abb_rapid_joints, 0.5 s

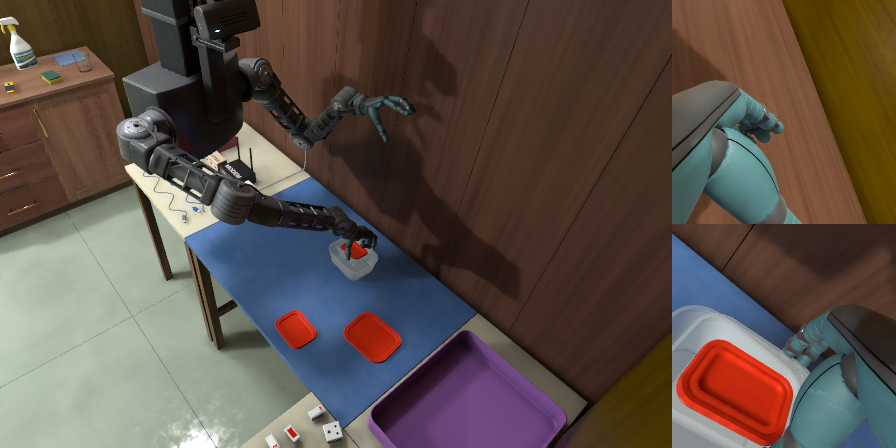R joints 80 1 -118 60 93 -23 -11, 586 116 105, 14 -5 -99, 34 94 0, 87, tips 15 -4 124, 24 99 125, 6 98 125, -10 42 56. L joints 18 25 0 130 16 -41 28, 590 242 557, 88 -28 -38, -43 -10 -90, 96, tips 15 12 123, 21 -106 124, 4 -106 125, -13 -107 122. Torso joints 448. Base. Camera 1040 -880 1312, -35 62 -70, 84 54 6
T_ROB_R: MoveAbsJ [79.8,1.5,-117.8,60.4,92.9,-23.0,-11.0], vmax, fine, tool0;
T_ROB_R: g_MoveTo 87.3;
T_ROB_R: Set_thumb [15.2,-3.6,123.9];
T_ROB_R: Set_index [24.1,99.2,125.0];
T_ROB_R: Set_middle [6.3,98.2,125.4];
T_ROB_R: Set_ring [-9.9,42.4,56.1];
T_ROB_L: MoveAbsJ [17.8,25.1,0.1,130.2,15.8,-41.0,28.1], vmax, fine, tool0;
T_ROB_L: g_MoveTo 96.0;
T_ROB_L: Set_thumb [15.0,12.0,123.1];
T_ROB_L: Set_index [21.1,-105.7,124.2];
T_ROB_L: Set_middle [4.0,-106.2,125.3];
T_ROB_L: Set_ring [-12.6,-106.9,121.5];
Set_torso [448.4];
Set_base [0.0,0.0,0.0];

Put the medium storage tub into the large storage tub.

T_ROB_R: MoveAbsJ [73.9,-1.0,-117.4,54.0,93.0,-21.0,-14.9], vmax, fine, tool0;
T_ROB_R: g_MoveTo 72.6;
T_ROB_R: Set_thumb [14.9,7.6,125.3];
T_ROB_R: Set_index [23.7,93.0,126.1];
T_ROB_R: Set_middle [6.3,93.7,125.5];
T_ROB_R: Set_ring [-9.8,41.6,56.6];
T_ROB_L: MoveAbsJ [17.7,25.1,0.1,130.1,15.7,-40.7,28.1], vmax, fine, tool0;
Set_torso [449.7];
